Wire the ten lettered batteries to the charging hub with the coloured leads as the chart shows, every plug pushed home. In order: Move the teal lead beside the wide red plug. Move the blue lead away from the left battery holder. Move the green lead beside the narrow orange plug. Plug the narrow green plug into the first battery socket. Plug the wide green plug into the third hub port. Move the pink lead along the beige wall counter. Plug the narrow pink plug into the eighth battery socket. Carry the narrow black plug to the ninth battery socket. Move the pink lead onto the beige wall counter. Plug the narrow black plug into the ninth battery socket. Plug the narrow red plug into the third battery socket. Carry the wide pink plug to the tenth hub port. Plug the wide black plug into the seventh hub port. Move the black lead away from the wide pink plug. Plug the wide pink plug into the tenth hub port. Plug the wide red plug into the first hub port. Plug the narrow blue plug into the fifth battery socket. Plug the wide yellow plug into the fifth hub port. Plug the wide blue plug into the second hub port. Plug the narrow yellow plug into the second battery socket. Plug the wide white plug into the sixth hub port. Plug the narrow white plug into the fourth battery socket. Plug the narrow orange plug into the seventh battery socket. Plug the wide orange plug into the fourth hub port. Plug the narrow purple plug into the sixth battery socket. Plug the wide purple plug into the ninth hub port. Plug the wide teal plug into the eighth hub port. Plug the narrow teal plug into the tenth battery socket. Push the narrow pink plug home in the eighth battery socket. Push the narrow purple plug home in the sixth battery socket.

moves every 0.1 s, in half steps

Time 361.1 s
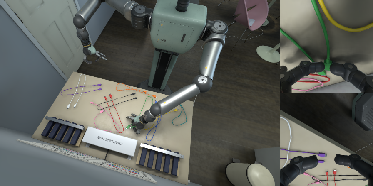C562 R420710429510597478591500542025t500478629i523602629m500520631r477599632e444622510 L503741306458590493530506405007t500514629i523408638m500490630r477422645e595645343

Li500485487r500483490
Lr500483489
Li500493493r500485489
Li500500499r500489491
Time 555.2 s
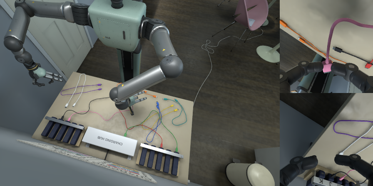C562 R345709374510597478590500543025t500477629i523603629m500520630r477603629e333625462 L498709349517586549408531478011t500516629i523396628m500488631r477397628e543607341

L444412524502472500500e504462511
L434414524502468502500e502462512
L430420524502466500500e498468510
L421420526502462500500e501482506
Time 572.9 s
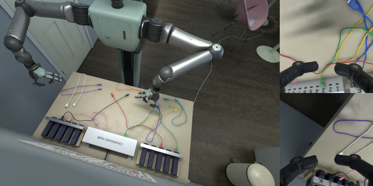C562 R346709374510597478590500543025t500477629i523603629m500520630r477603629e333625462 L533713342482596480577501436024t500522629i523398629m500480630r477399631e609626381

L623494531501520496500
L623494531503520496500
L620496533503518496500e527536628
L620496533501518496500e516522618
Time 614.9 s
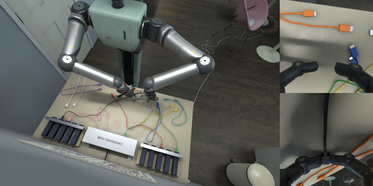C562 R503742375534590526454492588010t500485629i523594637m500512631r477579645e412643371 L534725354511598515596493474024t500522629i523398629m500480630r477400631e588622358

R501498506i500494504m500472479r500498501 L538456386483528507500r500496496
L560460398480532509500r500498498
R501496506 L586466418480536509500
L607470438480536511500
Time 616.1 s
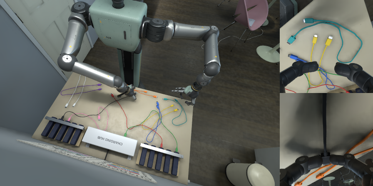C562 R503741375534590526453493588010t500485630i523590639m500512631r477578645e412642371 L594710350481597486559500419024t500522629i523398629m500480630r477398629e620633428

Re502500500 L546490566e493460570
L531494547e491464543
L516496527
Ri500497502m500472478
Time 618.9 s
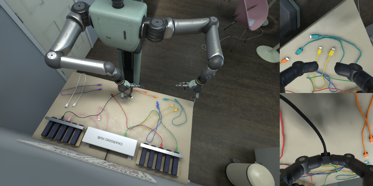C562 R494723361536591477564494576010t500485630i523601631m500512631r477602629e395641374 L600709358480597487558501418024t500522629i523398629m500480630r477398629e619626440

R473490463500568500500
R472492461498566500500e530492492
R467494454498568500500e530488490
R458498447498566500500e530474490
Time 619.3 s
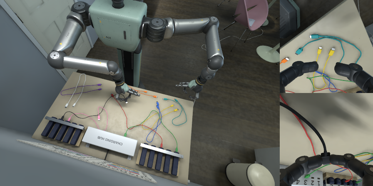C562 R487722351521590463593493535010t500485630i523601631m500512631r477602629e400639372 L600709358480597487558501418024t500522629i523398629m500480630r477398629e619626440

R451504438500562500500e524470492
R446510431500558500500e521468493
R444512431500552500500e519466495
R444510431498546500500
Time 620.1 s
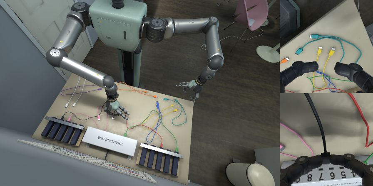C562 R467728322498591458598494483010t500485630i523601631m500512631r477603629e402634371 L600709358480597487558500418024t500522629i523398629m500480630r477398629e619626440

R463524423500506500500
R471526437500504498500
R479522450500504498500
R485514463
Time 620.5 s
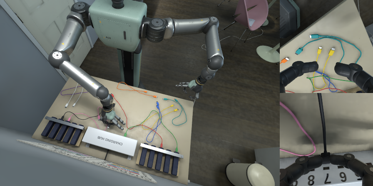C562 R461734308497591459598494479010t500485630i523601631m500512631r477603629e403637371 L600709358480597487558501418024t500522629i523398629m500480630r477398629e619626440

R495506483
hold
hold
hold
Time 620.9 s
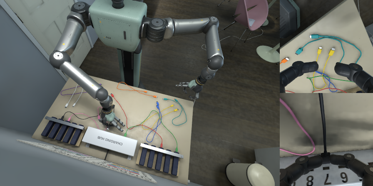C562 R461734307497591459598493479010t500485630i523601631m500512631r477603629e404638371 L600709358480597487558501418024t500522629i523398629m500480630r477398629e619626440

R496496497
R493494491
R494496489
R496498489
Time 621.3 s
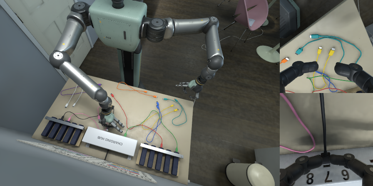C562 R460734304497591459598493479010t500485630i523601631m500512631r477603629e404638371 L600709358480597487558501418024t500522629i523398629m500480630r477398629e619626440

R496498489
R496496489
R496496487
R496496485498500500500
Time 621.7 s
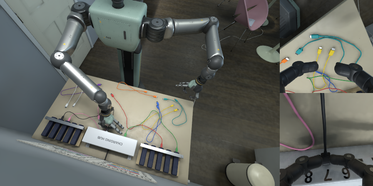C562 R460734302498591459598493480010t500485630i523601631m500512631r477603629e405638371 L600709359480597487558501418024t500522629i523398629m500480630r477398629e619626440

R493494481
R492494476
R492494476
R493496483
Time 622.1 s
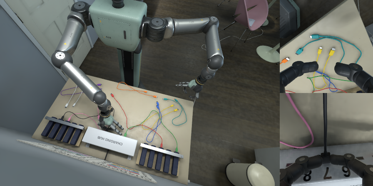C562 R459734300498591459598493480010t500485629i523601631m500512631r477603629e406638371 L600709359480597486558500418024t500522629i523398629m500480630r477398629e619626440

hold
hold
R494496487
R494496489
R493496491
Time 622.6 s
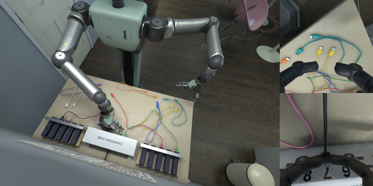C562 R459734300498591459598493480010t500485629i523601631m500512631r477603629e406639371 L600709359480597487558500418024t500522629i523398629m500480630r477398629e619626440

hold
hold
hold
R495496493t500515491i500501499m500477485
R496496497t500505497m500491496r500501499
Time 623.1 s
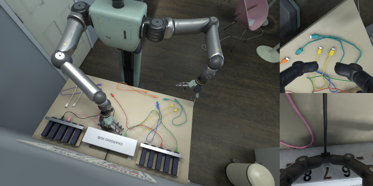C562 R459734301498591459598493480010t500485630i523601631m500512631r477603629e405639371 L600709358480597487558501418024t500522629i523398629m500480630r477398629e619626440

R496496499t500499500i500500501m500499500r500501500
R496494499m500501500
R496482499t500499500
R498468502t500498500m500502500r500503498
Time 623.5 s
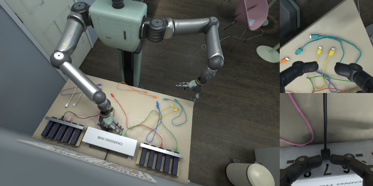C562 R459731300497591458598493480011t500484629i523600632m500513632r477603629e405638371 L600709358480597487558501418024t500522629i523398629m500480630r477398629e619626440

R499452506t500496500m500504500r500504496
R500442512t500493500i500501499m500507500r500500501
R496440514500498500500i500502498m500507499
R487454518500492500500t500496500i500503497
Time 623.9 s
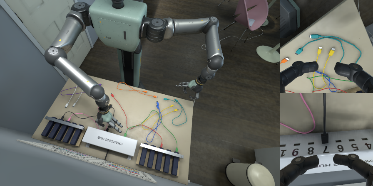C562 R459720302498591458598493481023t500479629i523599632m500519631r477604628e402631371 L600709358480597487558501418024t500522629i523398629m500480630r477398629e619626440

R464486539500478500500m500502499e437478515
R440516562500466502500i500504496 Le503500496
R430532574500460500500
R432532576500460500500
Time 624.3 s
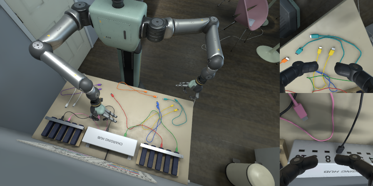C562 R447723315508590458600494506025t500478629i523599632m500520631r477603629e383628377 L600709358480597487558501418024t500522629i523398629m500480630r477398629e619626440

R436536573500464500500
R448532559500472500500
R466534539502484500500
R483534520
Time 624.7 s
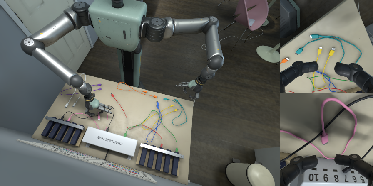C562 R438730326515590460597494524025t500477629i523599632m500520631r477603629e367631387 L600709359480597487558501418024t500522629i523398629m500480630r477398629e619626440

R493522507500498500500
hold
hold
hold
R499480506502494500500
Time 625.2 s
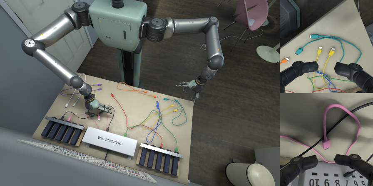C562 R437733326515590460597494524025t500477629i523599632m500520631r477603629e366633388 L600709358480597487558501418024t500522629i523398629m500480630r477398629e619626440

R499464508504482501500
R497464508508462501500
R493474505510446504500
R490480502511438508500
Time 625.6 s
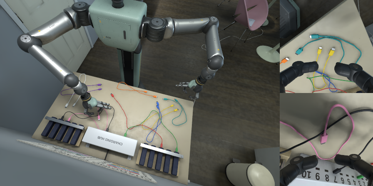C562 R437726327523592470587494548025t500477629i523599632m500520631r477603629e364627389 L600709358480597487558501418024t500522629i523398629m500480630r477398629e619626440

R486484500511436508500
R484486498511436510500e529464480
R482490497508436511500
R484492498508436511500
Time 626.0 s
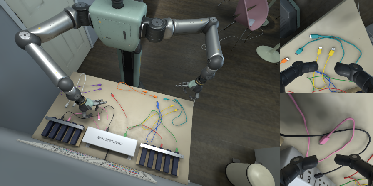C562 R434723327526596489554494584025t500477629i523599632m500520631r477603629e370620386 L600709358480597487558501418024t500522629i523398629m500480630r477398629e619626440

R484496498506436511500
R483496495504436513500
R483498495504438515500
R483500493502436514500
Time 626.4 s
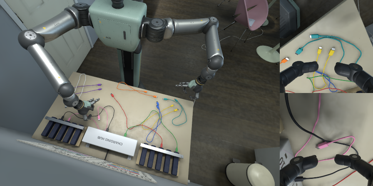C562 R430723326519598505510493599025t500477629i523599632m500520631r477603629e381615380 L600709358480597487558501418024t500522629i523398629m500480630r477398629e619626440

R483502493500436514500
R485506494498442512500e543500482
R487510492496448510500e533516485
R487516492497464508500e524524488
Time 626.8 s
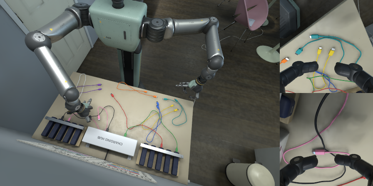C562 R427725324507599510467493594025t500477629i523599632m500520631r477603629e390614376 L600709358480597487558501418024t500522629i523398629m500480630r477398629e619626440

R487516490497478506500e520518491
R492510497499490504500e513512494
R498502502500496502500
hold
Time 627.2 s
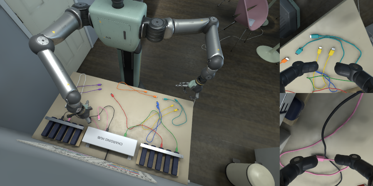C562 R425727323503599510457493590025t500477629i523599632m500520631r477603629e392617374 L600709358480597487558501418024t500522629i523398629m500480630r477398629e619626440

hold
R500510502t500503500i500503497m500498500
R497524504t500506500m500495500
R497532504
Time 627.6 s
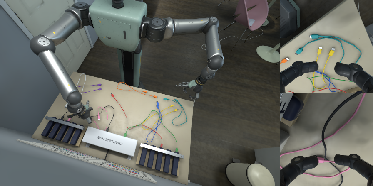C562 R425730323503600509457493590022t500479629i523599633m500519631r477603629e393619374 L600709358480597487558501418024t500522629i523398629m500480630r477398629e619626440

R497532504t500502499m500497499r500499501
R499524504t500507496i500501499m500489494r500496504
R499514504t500501500i500504496m500499500r500500499
R498506502t500502498i500503497m500494498r500499500
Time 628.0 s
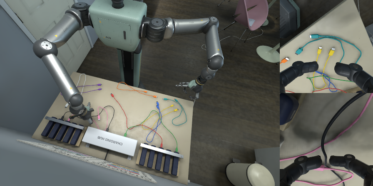C562 R425736323503599510457493590009t500485628i523597634m500511627r477601631e393622373 L600709358480597487558501418024t500522629i523398629m500480630r477398629e619626440

Rt500499501i500503498m500504503r500502498
Rt500499501r500502498
Ri500504496r500502498
Rt500501501i500504496m500499501r500504496
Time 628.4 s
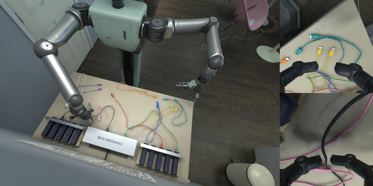C562 R425736323503600509457493590012t500484629i523599632m500514630r477598633e393623373 L600709358480597487558501418024t500522629i523398629m500480630r477398629e619626440

Rt500505500i500503497m500496500
Rm500495500
Rt500505500m500495500
Rt500504500m500495500
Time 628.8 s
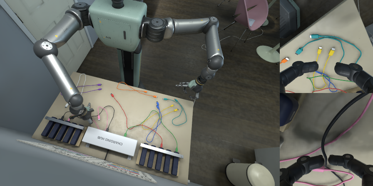C562 R425736323503600509457493590004t500488629i523602629m500510630r477598633e393623373 L600709358480597487558501418024t500522629i523398629m500480630r477398629e619626440

Rt500503500m500495500
Rt500504500m500495500
R499498504t500504500m500495500
Rt500505499m500494499
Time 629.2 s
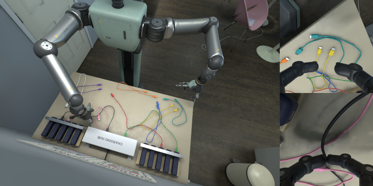C562 R425736323503600509457493590000t500490630i523602629m500507632r477598633e393623373 L600709358480597487558501418024t500522629i523398629m500480630r477398629e619626440

Rt500502498m500496497r500504496
Rt500505496i500497503m500492495r500502498
Rt500507495i500494505m500489493r500499501
Rr500496503
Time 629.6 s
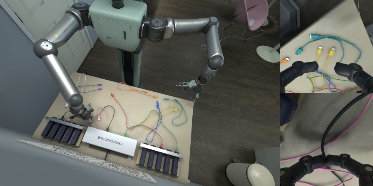C562 R425736323503600509457493590000t500491630i523599632m500506631r477596635e393623373 L600709358480597487558501418024t500522629i523398629m500480630r477398629e619626440

Ri500494505r500495504
Ri500494505r500494504
Ri500493505r500494504
Ri500493505
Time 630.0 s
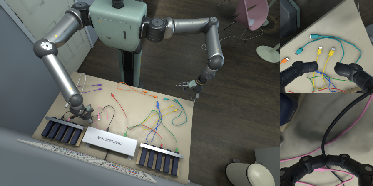C562 R425736323503600509457493590000t500491630i523592638m500506631r477590639e393623373 L600709358480597487558501418024t500522629i523398629m500480630r477398629e619626440

Ri500493504r500495503
Ri500493504r500495503
hold
R499500504i500494503r500496502
R497502520i500495503
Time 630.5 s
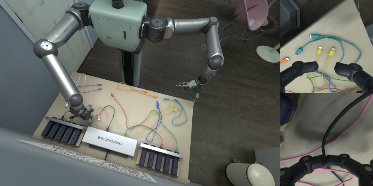C562 R425736323503600509457493590000t500491630i523584642m500506631r477585642e393623373 L600709358480597487558501418024t500522629i523398629m500480630r477398629e619626440

R496506536i500495502
R495506544r500498501
R493506545r500497501
R493506547i500498501
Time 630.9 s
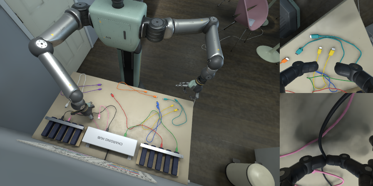C562 R424738331503600509457493590000t500491630i523579645m500506631r477582644e387622376 L600709358480597487558501418024t500522629i523398629m500480630r477398629e619626440

R494506550
R492506551r500498501
R492506553r500498501
R494506554
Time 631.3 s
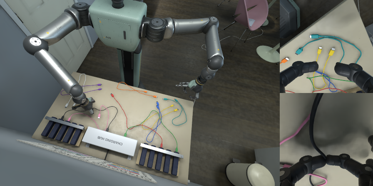C562 R423739342503600509457493590000t500491630i523577645m500506631r477579645e380622379 L600709358480597487558501418024t500522629i523398629m500480630r477398629e619626440

R494508554
R494510552
R495510546
R496510536
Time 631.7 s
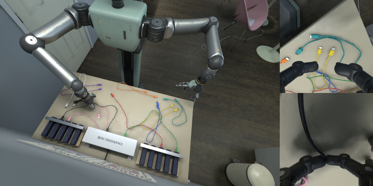C562 R422741353503600509457493590000t500491630i523577645m500506631r477578645e374623382 L600709358480597487558501418024t500522629i523398629m500480630r477398629e619626440

R498510524
R498508516
R498506510500500498500
hold
